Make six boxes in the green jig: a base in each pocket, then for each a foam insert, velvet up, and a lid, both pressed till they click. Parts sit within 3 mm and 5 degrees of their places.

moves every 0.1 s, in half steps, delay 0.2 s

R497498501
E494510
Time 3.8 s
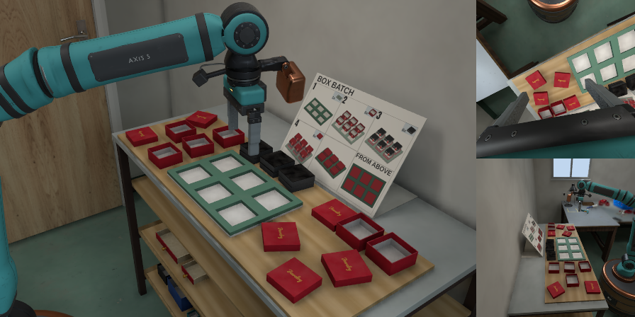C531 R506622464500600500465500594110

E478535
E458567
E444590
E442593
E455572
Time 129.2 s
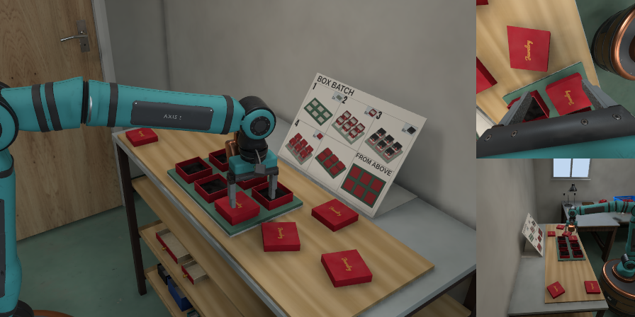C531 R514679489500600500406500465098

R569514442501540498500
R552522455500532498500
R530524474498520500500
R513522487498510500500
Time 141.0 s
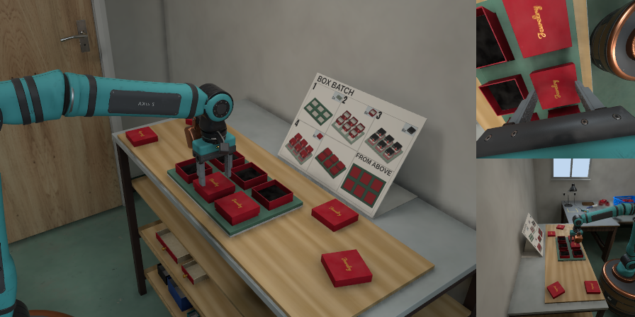C531 R488683521500600500417500444084

R607486397500516500500
R609488395498514499500
R610490395498514499500
R609492395498514499500
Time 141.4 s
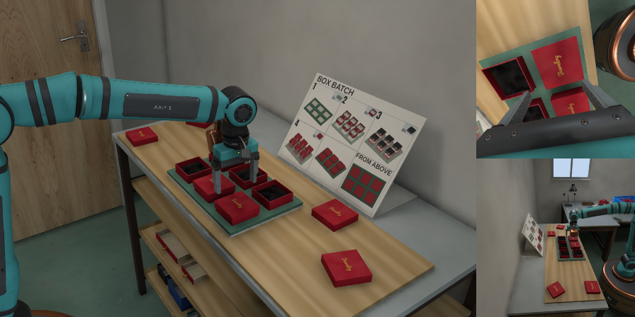C531 R503680507499600501413500451099

R608496396498516499500
R608496397499516497500
R610498397499516497500
R608498397499514497500
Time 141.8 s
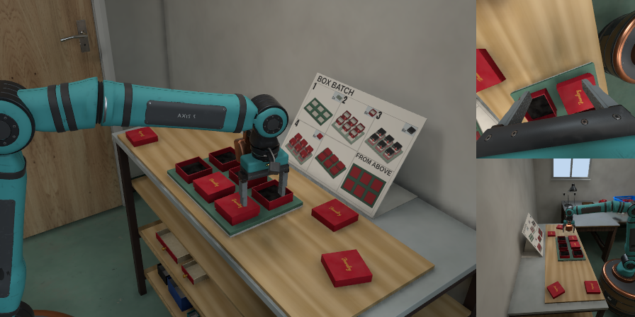C531 R521679491499600500409499458099

R607500397498514499500
R608502398498514499500
R608504397498516499500
R609506398500516500500
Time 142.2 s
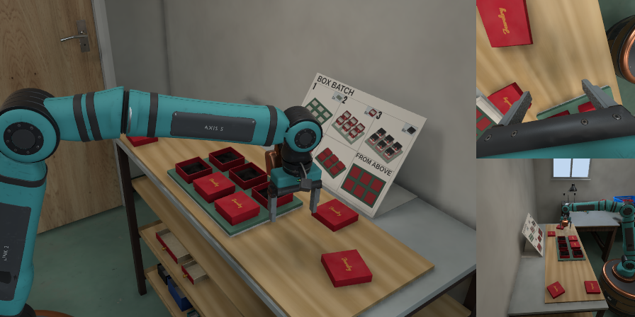C531 R539679474500600500406500466099

R605508401500514500500
R590514414501512498500
R570518432499510498500
R541518459
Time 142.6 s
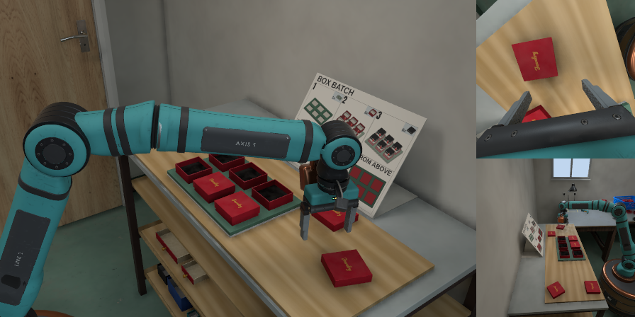C531 R556680458499600501403499474099

R519516482
R505512497
hold
hold
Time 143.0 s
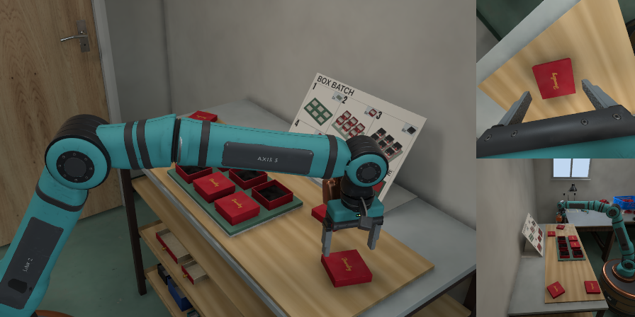C531 R566683449500600500402500478099

hold
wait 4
R495496503
hold
hold
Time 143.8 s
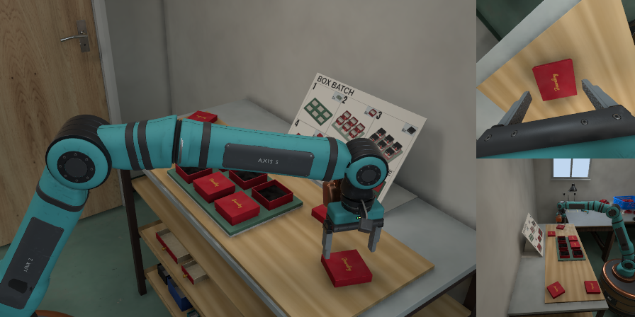C531 R566685449500600500402500478099

hold
hold
R498516502
R498534500
R498552500
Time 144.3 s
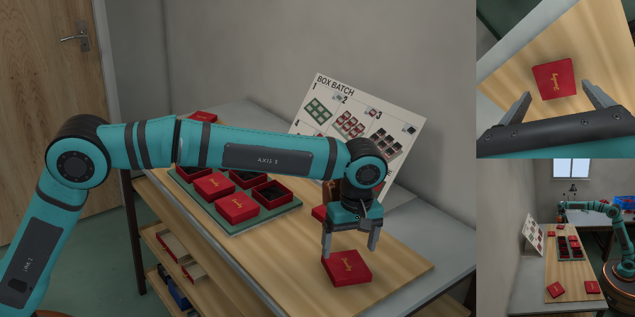C531 R566684449500600500402500478099

R498554500
R498546502
R496534501
R498518502
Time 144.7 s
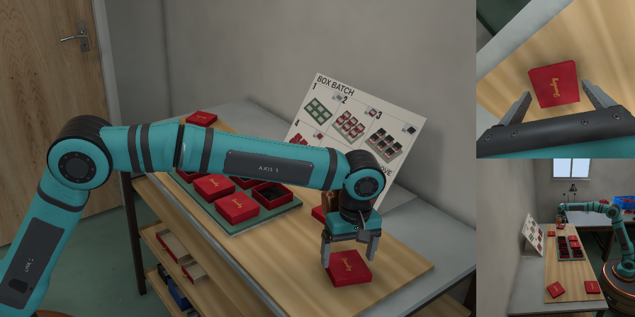C531 R566693449500600500402500478099

hold
hold
hold
R498496502500500500487
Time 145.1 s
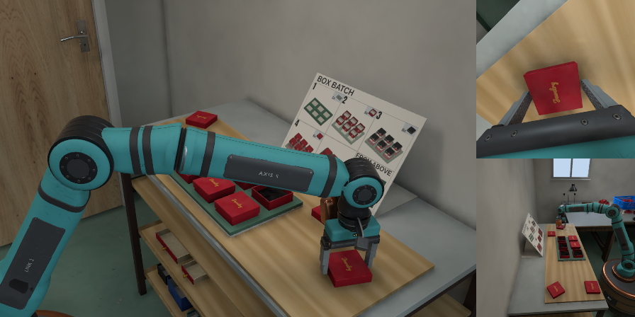C531 R566696449500600500402500478099

hold
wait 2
R498492502
R498466500
R495436503
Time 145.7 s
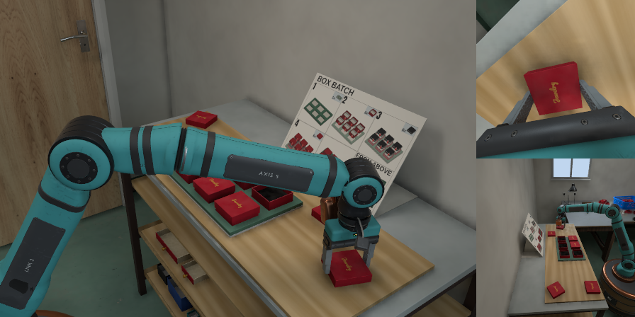C531 R566696449500600500402500478087

R488408516500498500500
R478398536500494500500
R460414567500488500500
R445438594500484500500
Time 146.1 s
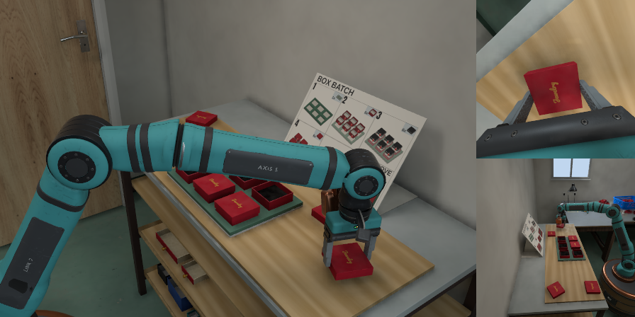C531 R565689449500600500402500478087

R433460611500482500500
R428474619500482500500
R428482620500480500500
R426486621500480500500
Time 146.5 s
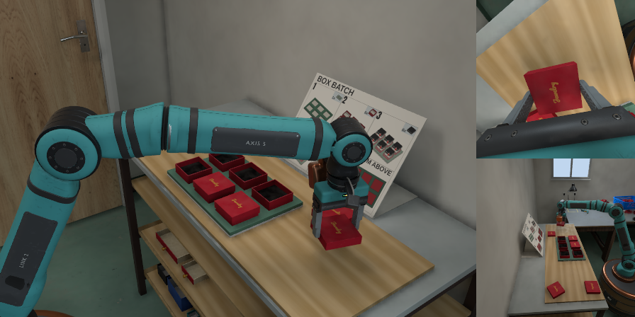C531 R558678462500600500404500471087

R426490622500480500500
R425492623500482500500
R426496623502482501500
R428498623502480501500
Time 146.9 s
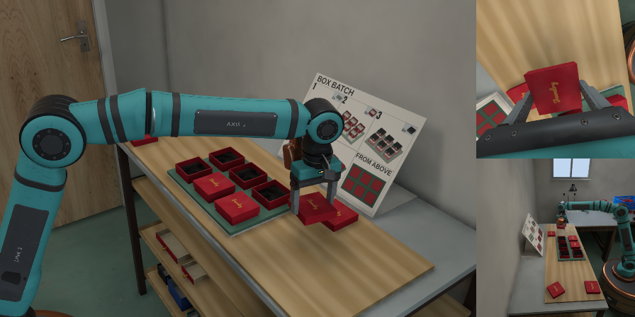C531 R547675481500600500408500461087

R428504620502480501500
R429506619502480501500
R439514601500484500500
R453518579502488501500
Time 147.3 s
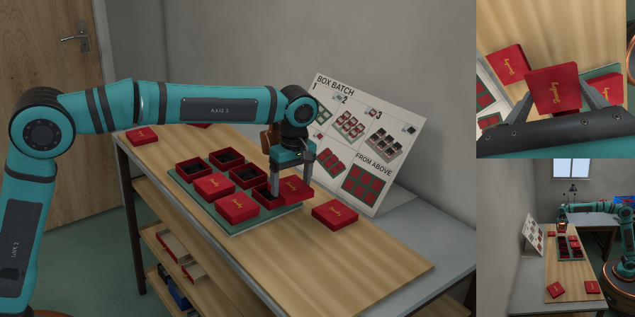C531 R535675501500600500413500451087

R470520547500492500500
R485520523
hold
R497506501
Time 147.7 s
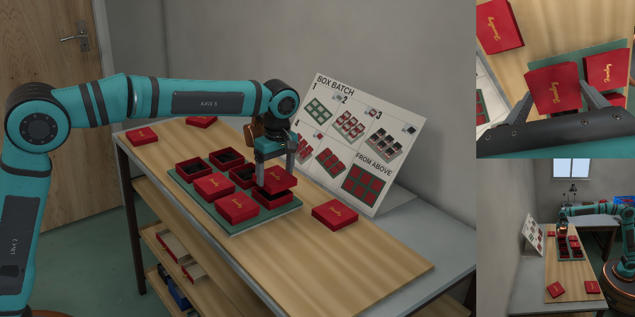C531 R527678515500600500417500444087

R498500499502500501500
hold
hold
hold
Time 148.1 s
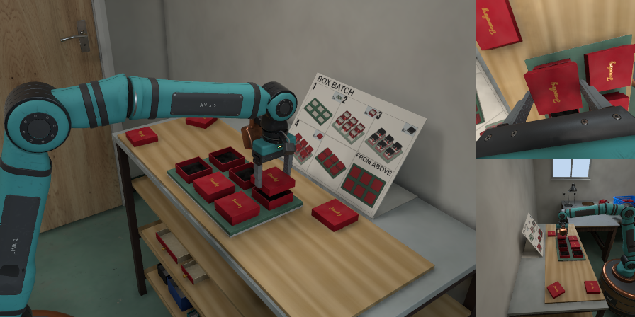C531 R526680516500600500417500444087

hold
hold
R498498496
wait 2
R499496497
hold
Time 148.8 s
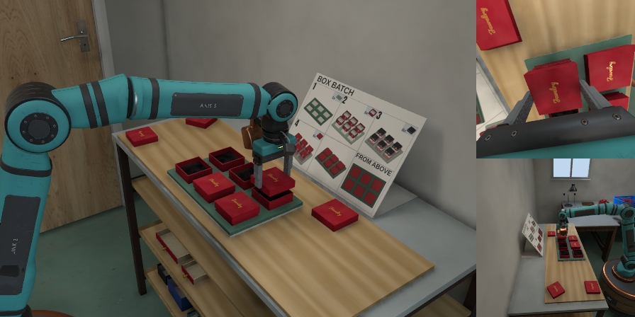C531 R526680516500600500417500444087

hold
R498512499
R498524499
R498532499
R498528499
